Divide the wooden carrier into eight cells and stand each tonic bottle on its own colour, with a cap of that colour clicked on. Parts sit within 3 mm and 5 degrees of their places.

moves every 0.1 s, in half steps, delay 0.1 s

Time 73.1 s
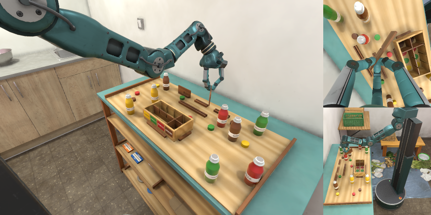C535 R548594413503599486404507526000t500488653i506503652m494503652e486551377

B436500499
B434500500
B435500500
B437500500
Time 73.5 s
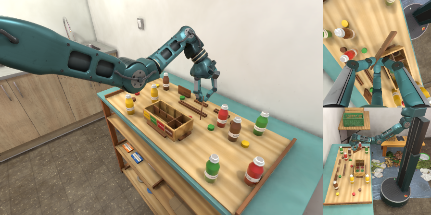C535 R534595390503599485404507526000t500488653i506503652m494503652e471552353

B441500500
B447500499
B455500499
B465500499
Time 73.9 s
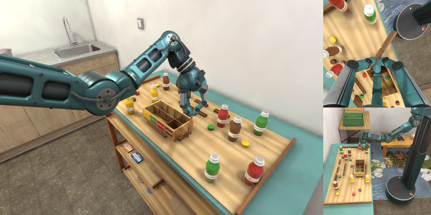C535 R519594365504599486404507526000t500488653i506503652m494503652e458553330

B475500500
B485500500
B495500502
B500500513
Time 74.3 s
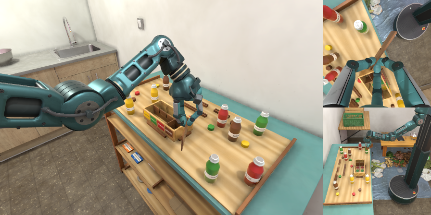C535 R514594355503599487404507526000t500488653i506503652m494503652e451552321

B501500530
R504504499500500500500 B500500547
B500500558
R498496486 B500500564
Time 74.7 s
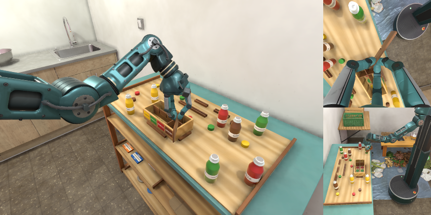C535 R505595368505599486402507518000t500488653i506503652m494503652e445552325

B500500565
B499500561
B500500551
B500500537
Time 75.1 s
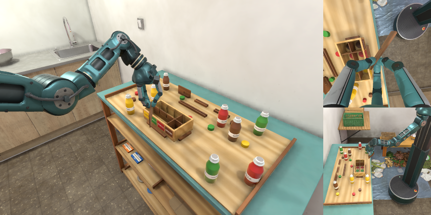C535 R480594386508599488400507499000t500488653i506503652m494503652e430553333

R502502499 B500500520
R503500497 B503500505
B512500499
B524500498
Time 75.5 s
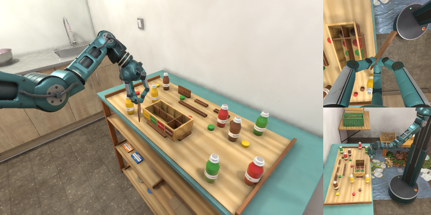C535 R470594392509599488401508491000t500488653i506503652m494503652e424553337

B536500499
B546500499
B554500500
B560500500
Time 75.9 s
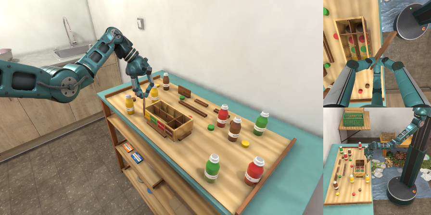C535 R475594404508599489401507492000t500488653i506503652m494503652e427552351

B563500500
B564500500
B562500500
B558500500
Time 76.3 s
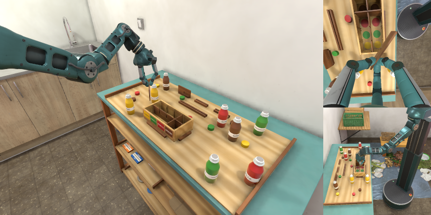C535 R478595434509599488401508491000t500488653i506503652m494503652e432552378

B550500500
B541500500
B530500500
B519500500
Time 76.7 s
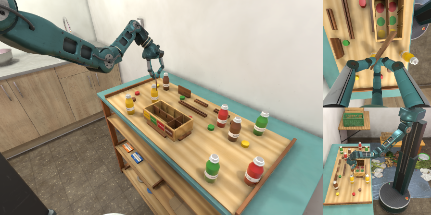C535 R486595457508599488401507492000t500488653i506503652m494503652e437553402

hold
hold
hold
hold
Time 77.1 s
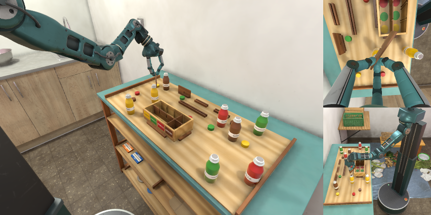C535 R485595460508599488401507492000t500488653i506503652m494503652e438553404

hold
hold
hold
hold
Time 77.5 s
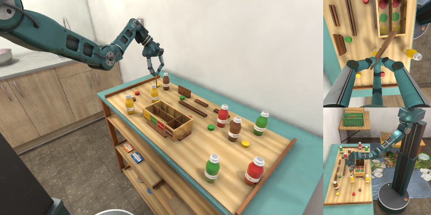C535 R485594459508599488401507492000t500488653i506503652m494503652e438553404

hold
hold
R504504482500510500500
R509512471500522500500
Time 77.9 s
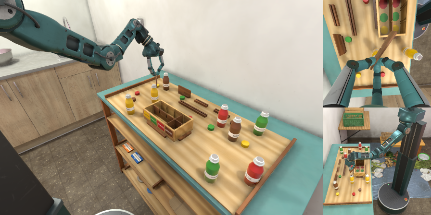C535 R486594459508599488401507492000t500488653i506503652m494503652e438553404

R517524446500526500500
R525532423500528500500
R528532418502530499500
R526528427499534498500
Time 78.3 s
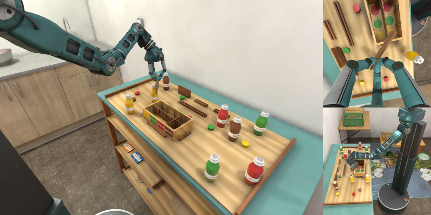C535 R490600447506599487401507513000t500488653i506503652m494503652e440561397

R519526441499548498500
R515524455500560500500
R514524461498566501500
R514526461498564501500
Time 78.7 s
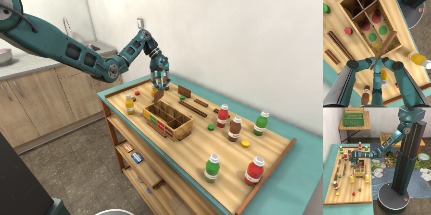C535 R493605436502599486410508544000t500488653i506503652m494503652e443561394

R512526466500550500500
R508522475500534500500
R502512485500518500500
hold
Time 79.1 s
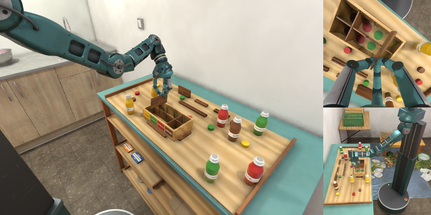C535 R496610430496599486433508574000t500488653i506503652m494503652e448557395

hold
hold
hold
R498498494500500500500
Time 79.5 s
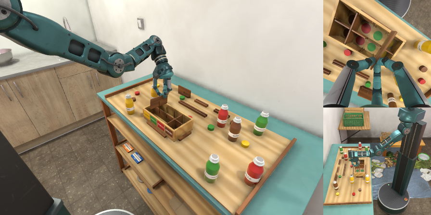C535 R496611430496599486435508576000t500488653i506503652m494503652e449557395

R496498493
R494498493
hold
hold
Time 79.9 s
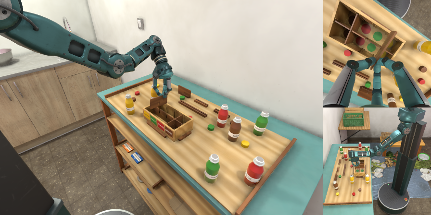C535 R495610429496599486435508576000t500488653i506503652m494503652e448557395

hold
R503508497
R504514499
R502510499
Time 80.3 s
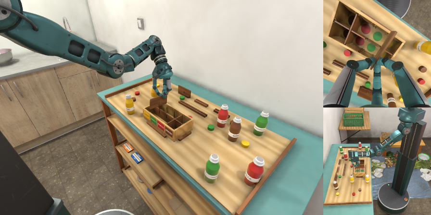C535 R496611429496599486435508576000t500488653i506503652m494503652e449557395

hold
hold
hold
hold
hold
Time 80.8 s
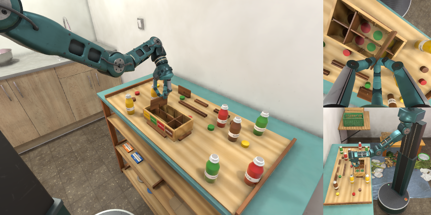C535 R496612430496599486435508576000t500488653i506503652m494503652e449556395

R499506496
R499512496
R499512496
R501510498
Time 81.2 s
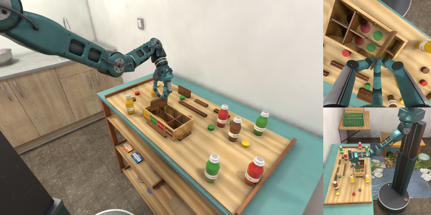C535 R496614430496599486435508576000t500488653i506503652m494503652e449556395

R504506499
R504502499501502498500
R501502498503502497500
R498504494505500495500
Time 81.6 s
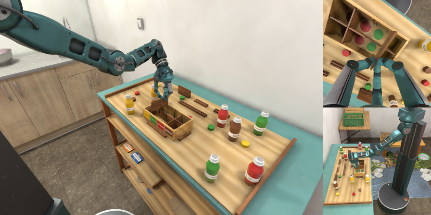C535 R497615430497599486436509576000t500488653i506503652m494503652e449555396

R496506493506498492500
R492510492510500489500
R491518490508500490500
R494524491505500495500
